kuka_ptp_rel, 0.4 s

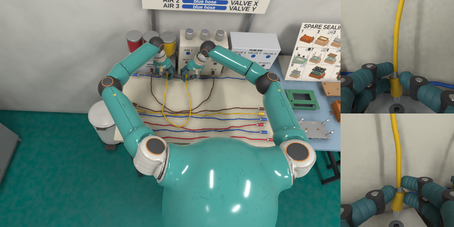R joints 108 26 -69 61 93 -75 -38, 594 90 38, 4 33 -94, -9 94 32, 6, tips 0 -10 143, 12 12 145, -12 14 146. L joints 97 60 -66 79 96 -82 -54, 603 200 37, 5 -20 -98, 7 98 -20, 7, tips 0 10 144, 12 -12 145, -12 -14 147. Torso joints 413. Base. Camera -169 184 951, 51 -1 -86, 2 -100 2

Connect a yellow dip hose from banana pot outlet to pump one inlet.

R: PTP_REL {A1 0.22, A2 -1.03, A3 0.28, A4 -3.33, A5 -0.60, A6 0.37, A7 -7.00}
R: GRIP(0.0)
R: SET_thumb({thumb_x 0.0, thumb_y 3.7, thumb_z -1.5})
R: SET_index({index_x 0.0, index_y -4.1, index_z -1.5})
R: SET_middle({middle_x 0.0, middle_y -3.7, middle_z -1.6})
L: PTP_REL {A1 -0.08, A2 -0.32, A3 0.32, A4 -0.90, A5 -1.11, A6 1.06, A7 -3.50}
L: GRIP(0.0)
L: SET_thumb({thumb_x 0.0, thumb_y -3.5, thumb_z -1.3})
L: SET_index({index_x 0.0, index_y 3.1, index_z -0.8})
L: SET_middle({middle_x 0.0, middle_y 2.3, middle_z -1.2})
